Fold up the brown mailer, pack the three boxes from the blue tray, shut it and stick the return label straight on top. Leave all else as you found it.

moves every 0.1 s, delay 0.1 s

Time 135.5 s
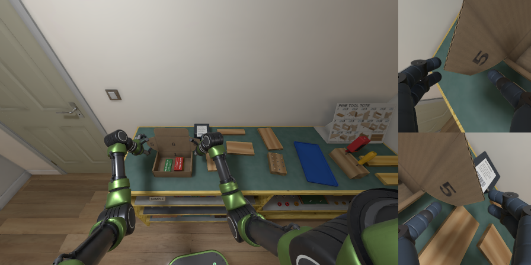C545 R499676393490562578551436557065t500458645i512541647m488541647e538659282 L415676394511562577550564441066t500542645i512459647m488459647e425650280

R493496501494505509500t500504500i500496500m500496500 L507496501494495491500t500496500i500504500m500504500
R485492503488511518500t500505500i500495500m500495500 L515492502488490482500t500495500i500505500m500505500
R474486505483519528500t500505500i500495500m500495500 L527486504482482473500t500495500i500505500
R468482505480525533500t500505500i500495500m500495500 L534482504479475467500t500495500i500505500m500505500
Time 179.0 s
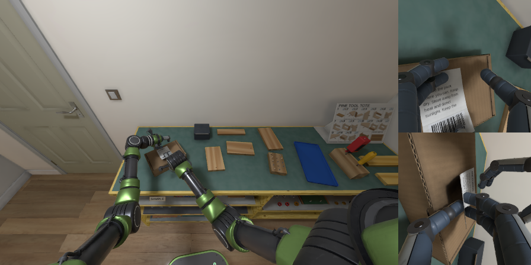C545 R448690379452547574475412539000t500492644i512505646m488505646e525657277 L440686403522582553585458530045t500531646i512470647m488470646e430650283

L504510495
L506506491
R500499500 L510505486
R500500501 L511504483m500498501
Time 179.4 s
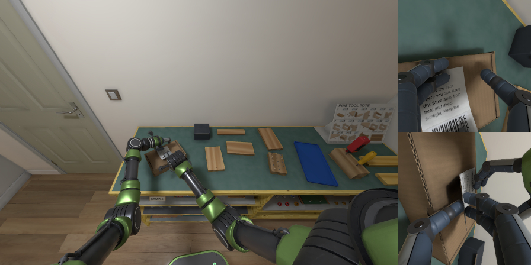C545 R448690379452547574475412540000t500492644i512505646m488505646e525657277 L440689401522582554585457530044t500531646i512470647m488471646e430650282

R499500501 L512504482
R499500501 L512504482m500495502
L511505483m500494502
R500499501 L510506485m500493502
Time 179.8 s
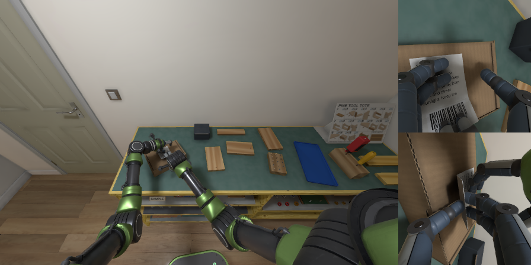C545 R447690379452547574475412540000t500492644i512505646m488505646e524657278 L443689397521582554585458530043t500531646i512470647m488473646e432654277

L508505489m500493502
Lm500491502
Lm500490502
Lm500489502
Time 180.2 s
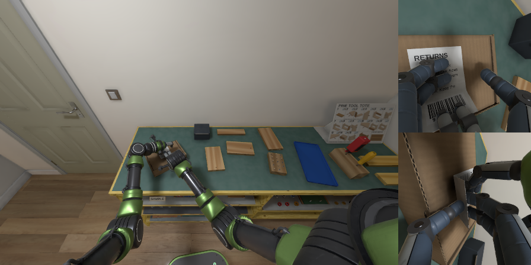C545 R447690380452547574475412540000t500492644i512506646m488506647e524657278 L445689394521581554586458530043t500531646i512470647m488474646e433655274

Lm500488503
Lm500487503
Rt500503499i500497499m500497499
Rt500501500i500499500m500499500 Lm500486503
Rt500498500i500502500m500502500 Lm500485502
R501499499t500497500i500503500m500503500
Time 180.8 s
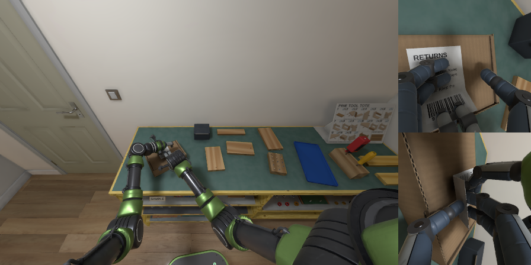C545 R447690380452547574475412540000t500491645i512506646m488506647e524657278 L445689394521581554586458530043t500531646i512470647m488473646e433655274

Rt500496500i500504500m500504500 Lm500484502
Rt500494500i500507500m500508500 Lm500484502
Rt500493500i500506500 Lm500483502
Rt500493500i500505500
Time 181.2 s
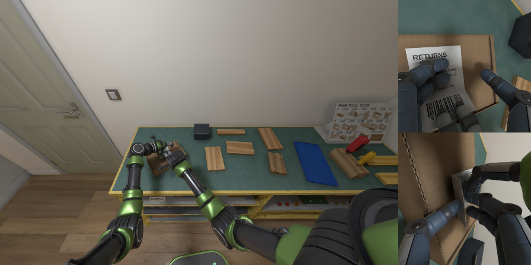C545 R447690380452547574475412539006t500487645i512510646m488510647e524657278 L445689394521581554586458530044t500531646i512470647m488472646e433655274

Rt500494501 Lm500483502
Rt500495501 Lm500482502
Rm500501500 L500509497
L499513497
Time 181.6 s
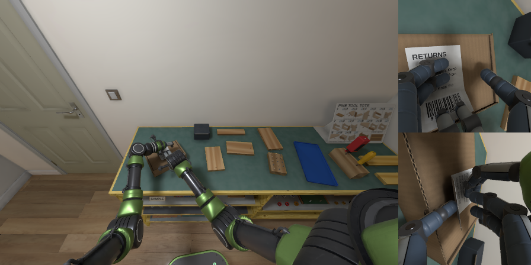C545 R447690380452547574475412539016t500481645i512515646m488515647e524657279 L445689394522581554586458530044t500531646i512470647m488472646e433655274

R501500498499500499500t500498501 L499516498m500481502
R503499495498500499500 Lm500480503
R505499491497500498500t500500501 Lm500478504
R507499488496500498500 Lm500476504
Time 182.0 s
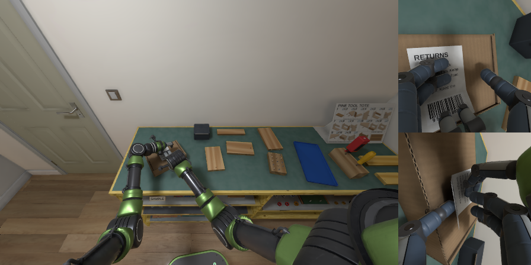C545 R448690380453548574474412540020t500478646i512515646m488516647e524657279 L445690395521581554586458530043t500531646i512470647m488474644e433655275

R509499485496500497500t500503499 Lm500474505
R510499483496500497500t500504498 Lm500472505
R511498482495500497500t500504498 Lm500469505
R510497483495500497500t500505498 Lm500467505
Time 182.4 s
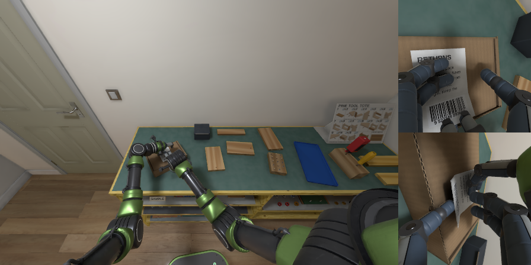C545 R450690377454551573472414543020t500478647i512515646m488516647e525658278 L445691394521582553585458530041t500531646i512470647m488478644e433655274

R509497485 L500511500m500465505
Rt500506497 Lm500464504
Rt500507496 Lm500463504
Rt500507496 Lm500462504
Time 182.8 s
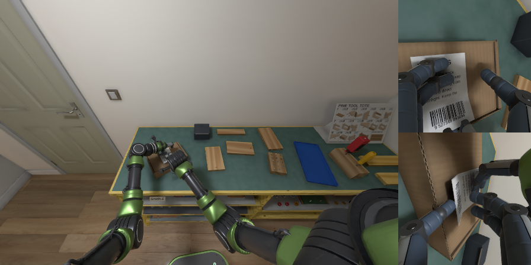C545 R451690374455554571471416546019t500479647i512515646m488516647e526658276 L446690394522582552585458531041t500531646i512470647m488478644e433656274

Rt500502500 Lm500462503
Rt500499501 Lm500462502
R499501502 Lm500461502
Rt500499501
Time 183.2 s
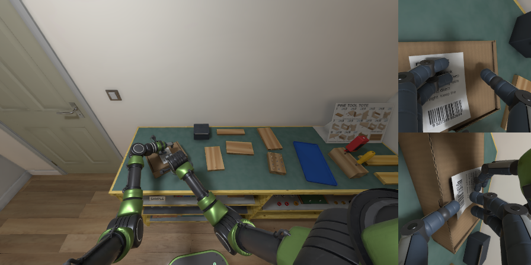C545 R452689372455555570470417547014t500484645i512515646m488516647e526659277 L445690395522582554585458530042t500531646i512470647m488476645e432655275

R499501501 Lm500460501
R498501502 Lm500459501
Lm500458501
R498501502
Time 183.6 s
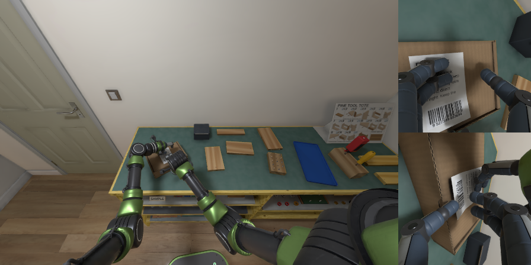C545 R452689372455555570470417547015t500483646i512515646m488516647e526659277 L445690395522582554585457530042t500531646i512470647m488476645e432655275

Lm500457500
hold
Lm500456500
Lm500456500
